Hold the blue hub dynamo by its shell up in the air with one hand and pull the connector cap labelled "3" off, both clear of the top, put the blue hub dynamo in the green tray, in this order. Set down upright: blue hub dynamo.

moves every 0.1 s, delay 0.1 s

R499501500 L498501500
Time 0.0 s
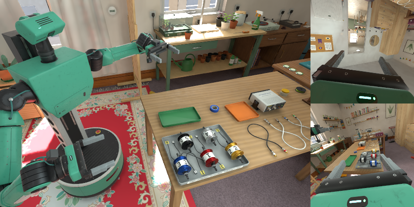C540 R457627338587507548548503413110e343690324 L517592448564506423577491563110e471631573

R499498500 L499498500
R499492500e504487497 L499492500e504491496
R499484500e504478498 L499484501e503482496
R498477500e504472497 L498477501e504476496
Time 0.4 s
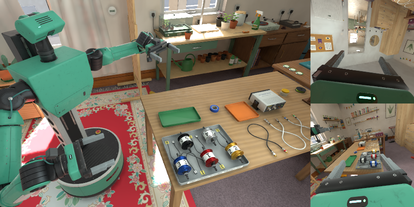C540 R458624338587507548548503413110e343689323 L517589447564506423577491563110e472630573

R498473501e506470495 L498473501e506477493
R499475500e506471495 L499475500e506478493
R499477500e505473496 L499477500e505478494
R499480500e504475497 L499480500e504479495
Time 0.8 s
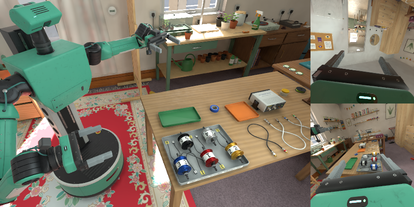C540 R458613338587507548548503413110e343679323 L517578448564507423577491563110e472620573

R498480500e504475497 L498480500e504479496
R499483500e503477498 L499484500e503480497
R499490500e502482500 L499490501e501483498
hold
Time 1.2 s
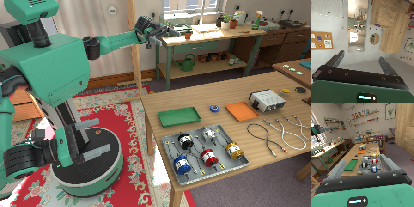C540 R457605338587507548548503413110e343670323 L517570448564506423577491563110e472611573

hold
hold
hold
hold
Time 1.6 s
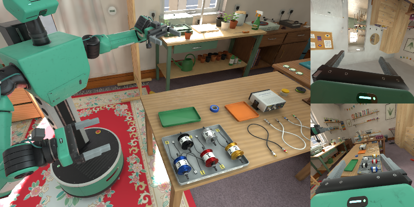C540 R458605338587507548548503413110e343669324 L517570448564507423577491563110e471609573

R499500501499500500460 L499504497499497502468
R501501501499500500460 L501510493497495506500
R504503501499500500460 L504517488495492509500
R505504502498500501460 L505521486494489512500
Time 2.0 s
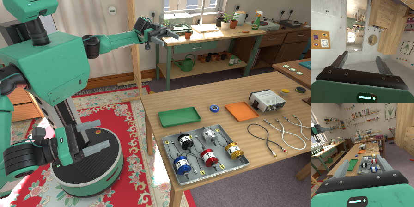C540 R458605338587508548548502412075e343668324 L518573446567508426574497567079e473610571

R505504502498500501463 L505523485494487513500
R505503501498500501500 L504523485494487513500
R505504502498499501500 L504523485494488513500
R505504502497499501500 L504522485494488513500
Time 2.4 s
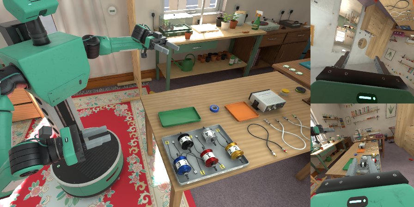C540 R461607338587510548548501413031e345667323 L520582439577516438560516578078e482617558

R505503503 L504523485494488513500
R505503502498500500500 L504524485494487514500
R504504502498500500500 L504523485494487514500
R505504502498500501500 L503523484494488513500
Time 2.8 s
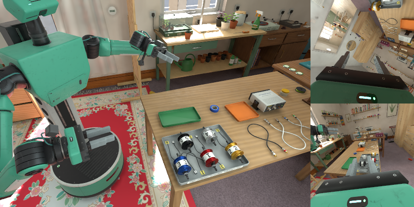C540 R464608339586513549549498413031e347667323 L523592433582527450540534585078e489623543

R505503502498500501500 L503523485494488513500
R505503502497500501500 L503524485494488513500
R505503503 L503524485494487513500
R505504503498500501500 L503524485494487513500
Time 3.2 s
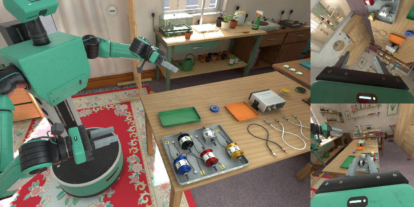C540 R466609340586516548549496413031e349666322 L525602426584539462517548586078e493628528

R505504502498499501500 L503524485493488513500
R505503502497499501500 L503524485493488513500
R505503503 L502523485494488513500
R505504502498500501500 L502523484494488513500
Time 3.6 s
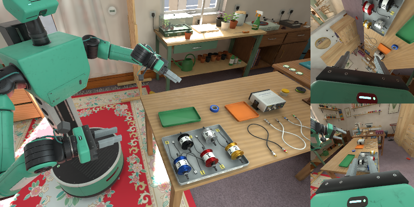C540 R469611341586519548550494414031e351665322 L526612419581552472491557582078e494633515

R505504502497500501500 L502523484494488514500
R505503502 L502524485494488514500
R505503503498500500500 L502524485494488513500
R505504503498500501500 L502524484494488513500
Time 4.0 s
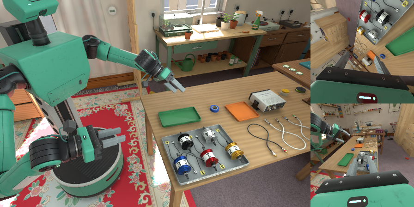C540 R471612342585521548550492414031e353664322 L528622412573566481465559573078e493638502

R506504503497500501500 L501522484493488513500
R506503502 L501523484493488513500
R505503502498500501500 L501523484494488513500
R505504503498499501500 L501523484494488513500
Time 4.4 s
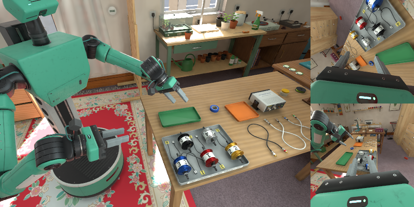C540 R474613342585523547550489414031e355663322 L529632405562578486442557559078e490643491

R505503503497499501500 L501523484494488513500
R506503503 L501523484494488513500
R506503503498500500500 L501522483493488513500
R505504503498500501500 L501522483493488513500
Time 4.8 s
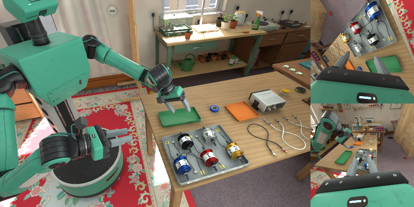C540 R477615343584526547551487415031e357662322 L529641397547587489422547542078e486646481

R505503502497500501500 L501522483494488512500
R505503502497500501500 L501522483494488512500
R505504503 L501522483493488513500
R506504503498500501500 L501522483493488513500
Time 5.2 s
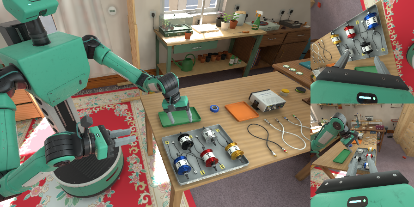C540 R479616344584529546552485416031e359661322 L530651390532594487409534522078e482649472

R506504503497500501500 L501522483493488513500
R505503503 L501521482493488513500
R505503503498499501500 L501521482494488513500
R506503503498499501500 L501521482494488513500
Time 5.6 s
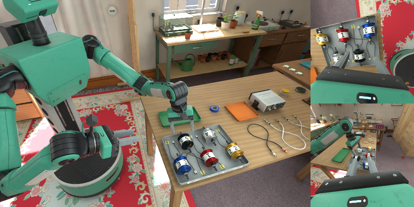C540 R482617345583531545552483416031e361660322 L531660382516597482401516503078e478649465

R506503503498500501500 L501521483493488513500
R505503503497500500500 L501521482493488513500
R505503502497500500500 L501520481493488513500
R505504502498500501500 L502519482494488512500
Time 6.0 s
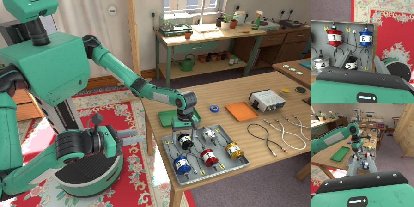C540 R484618345583534545553480417031e363659322 L531669374500597475401496485078e475648457

R505503502498500501500 L501516486495491510500
R503502503 L501512491496493507500
R501501502 L500506496
L500502500499499501500
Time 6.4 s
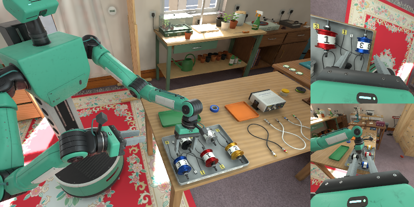C540 R486620346582536544553479418031e365658322 L532675368490594468406481473078e474644452

L499500501
hold
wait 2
R499500502 L499500502
R499500503 L499500503
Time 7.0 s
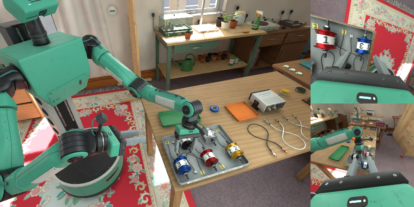C540 R486620346582535544553479418031e365658322 L532675368490594468406481473078e474644452

hold
hold
hold
L498510497
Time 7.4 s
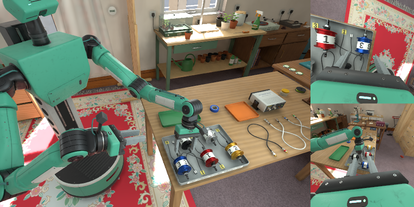C540 R486619346582535544553479418031e365658322 L532675368490594468406481473078e474645452

L496519492
L495526490
L495527489
L495528490
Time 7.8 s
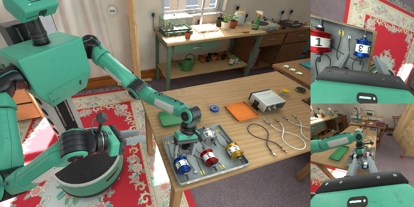C540 R486619346582535544553479418031e365658322 L531683364490594468406481473078e472645450

L496527491
L497524493
L498519495
L498513497
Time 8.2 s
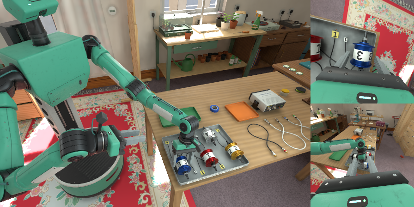C540 R486619346582535544553479418031e365658322 L529694360490594468406481473078e470643446

L498508498
hold
hold
hold
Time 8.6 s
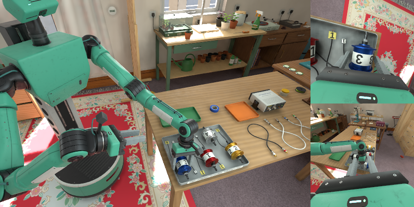C540 R486619346582535544553479418031e365658322 L529697359490594468406481473078e469642444

L499501502500500500460
L499501502500500500460
L499500502499500500460
L499500501499500500460
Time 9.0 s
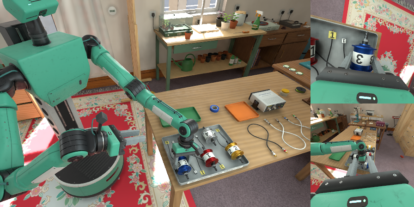C540 R486619346582535544553479418031e365658322 L529697359490594468406481473056e469642445

L499500501500500500490
L499500501500500500490
R501501501 L499495501500500500490
R503502502499500501500 L498486501
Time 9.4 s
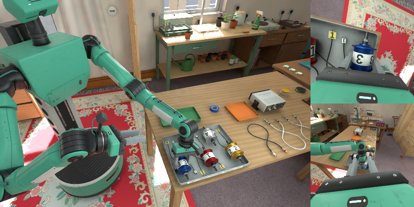C540 R486619346582535544553479418031e365658322 L529697359490594468406481473056e469642445

R505503503497500501500 L497471500
R507504504496500501500 L495455500
R509506504496499501500 L494448500499497501500
R510507504496499502500 L495452500500492504500
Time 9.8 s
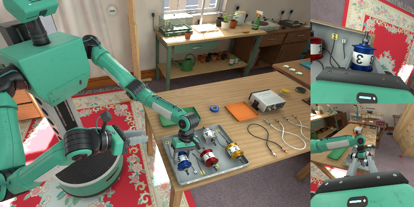C540 R489621347582538543554477419031e367657322 L528684359490594468406481473056e470643446

R510506504496500502500 L497465499500488507500
R509506504496500501500 L499479498500485509500
R509506504496500501500 L500490499500484510500
R510506504496500502500 L501493499500484510500
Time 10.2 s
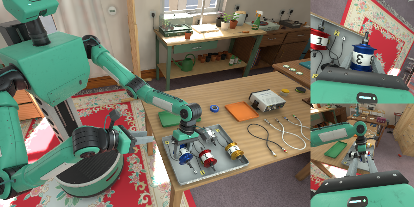C540 R493623348581542541555473421031e371655323 L527672358486593466415471456056e471639445

R510505503496500502500 L501494500500484509500
R509505503496499501500 L501493500500483509500
R509506504496499501500 L501493500500483509500
R510506504496500501500 L501493500500484510500
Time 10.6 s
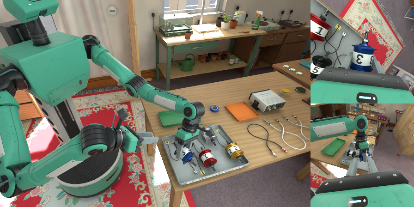C540 R498626349579547539556470423031e375653324 L528669357482591462433461437056e471636443

R510505504496500502500 L500494500500484510500
R509506504496500502500 L501493500500484509500
R509506503496500501500 L501493500500484509500
R510505504496500501500e515494506 L501492499500483509500
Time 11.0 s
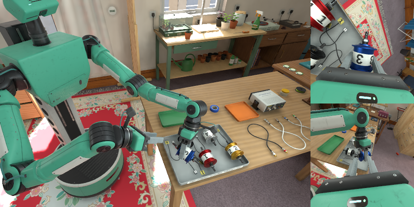C540 R502628350578551537557467425031e378651325 L529667356479588458456453423056e472633443

R510505504496500501500 L500493499500483509500
R509506504496500502500 L501494500500484510500
R509506503496499502500 L501494500500484510500
R509505503496499501500 L501492499500484509500
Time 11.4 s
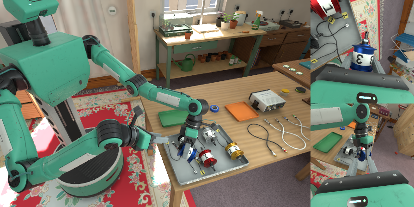C540 R507630351577555534558464427031e383650327 L529665355477585453483449416056e472633443

R509505503496500501500 L500493499500484509500
R509506504496500501500 L501493499500484509500
R510505504496500502500 L501494500500483509500
R510506503496500502500 L501493500500483510500
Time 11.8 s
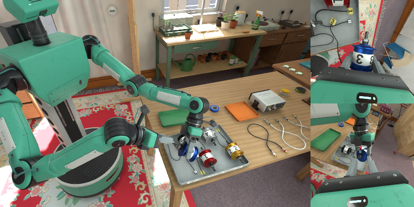C540 R511633352575558532559461429031e386648328 L530662354477582448511449415056e472633443

R509505503496500501500 L501493500500484510500
R509506503496500501500 L501493499501484509500
R509505504496500501500 L501494499501484509500
R509505503496499501500 L501494499500484509500
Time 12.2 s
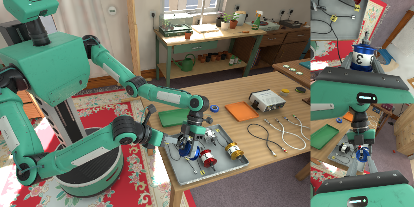C540 R516635353574561528560459432031e390646330 L531660353479580444538454420056e471635443

R508504503497499501500 L501494500500485508500
R507504503498500501500 L501495500500488507500
R504503502498500501500 L501496501500493504500
hold
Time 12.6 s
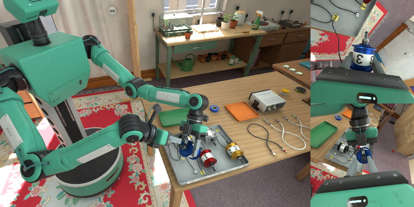C540 R519637354573563526562457434031e394644332 L532658352481578440558460429056e470637442

L499499502500499500500
hold
hold
hold
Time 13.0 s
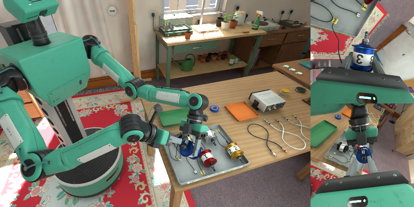C540 R519637354572564526562457434031e394643332 L532658353482578440560460430056e470637442

hold
hold
hold
hold
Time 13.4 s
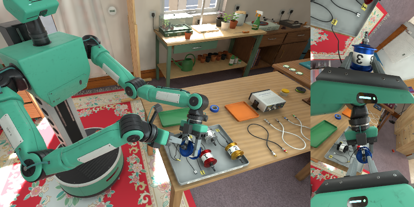C540 R519637354572564526562457434031e394643332 L532658353482578440559460430056e470637442

hold
hold
R507505504501501500500
R515510507502502500500
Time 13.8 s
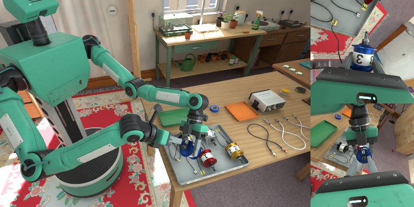C540 R520637354572564526562457434031e394643332 L532658353482578440559460430056e470637442

R521514510503503500500 L499499501
R522515509503503500500
R518514508
R513511506
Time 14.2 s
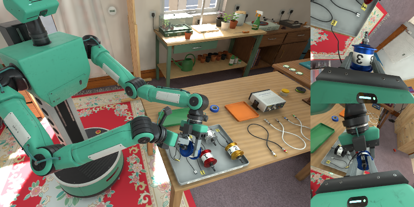C540 R529643357573563526559460430031e399643338 L533658352482578440559460430056e470637442

R507508504
R504505503
hold
hold
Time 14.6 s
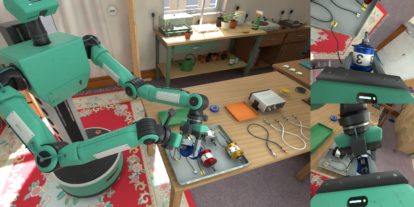C540 R532646359573563526559460430031e402643341 L533658353482578440560460430056e470637442

hold
hold
hold
hold
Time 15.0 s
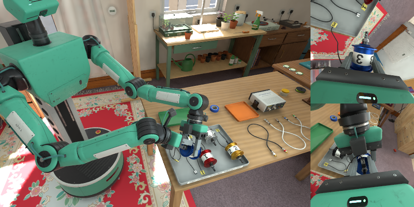C540 R532646359573563526559460430031e402643341 L532658353482578440560460430056e470637442

hold
hold
R500501501500500500468
hold
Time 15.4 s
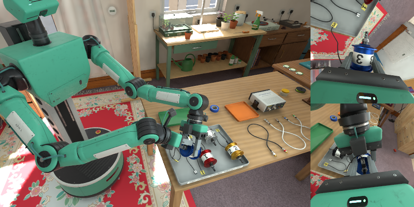C540 R532646359573563526559460430031e402643341 L532658353482578440559460430056e470637442

R499501502
hold
hold
R498498503
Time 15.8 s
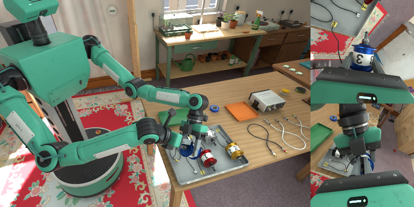C540 R532645359573563526559460430011e402643341 L532659353481578440559460430056e470637442

R497495504
R498493505
R499491507
R500490508
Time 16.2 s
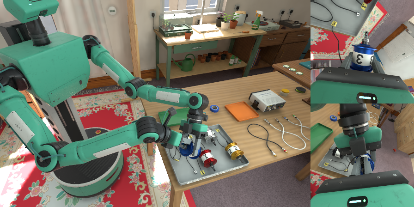C540 R532644359573564525559460430011e402642341 L532657353481577440559460430056e470637442

R500489509
R500489510
R499489510
hold
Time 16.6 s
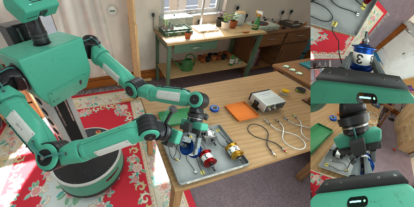C540 R532643360573564524559460430011e403641341 L533656353481577439559459430056e470637442

hold
hold
R499490509499501502500
R499489510497502504500
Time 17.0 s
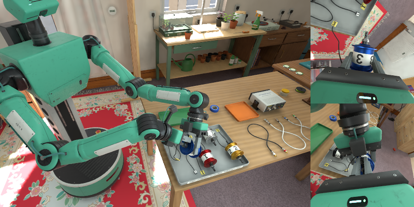C540 R532643360572565524559460430011e403641341 L533656353481577439559459430056e470637442

R499488510498501503500
hold
R498490508501499499500
R498490508 L498508498501499500500
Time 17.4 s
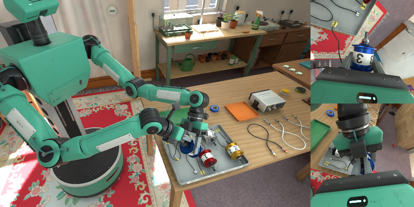C540 R533643360570569519559460430011e406638342 L533656353481577439559459430056e470637442

hold
hold
R500491508503498497500
R501492507504497496500
